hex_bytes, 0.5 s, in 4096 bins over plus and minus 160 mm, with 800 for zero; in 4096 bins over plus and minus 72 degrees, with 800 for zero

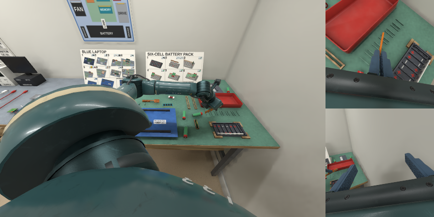R 479 54 -53, 53 11 84, 83 -28 -49, 110. L 296 406 465, 60 74 32, 47 0 -88, 4. Base. Head 53 42. Camera 489, 0 67 74, 100 0 0

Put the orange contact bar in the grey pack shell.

8008008008008008000007FEB8994061880BA06FEE800800800800800
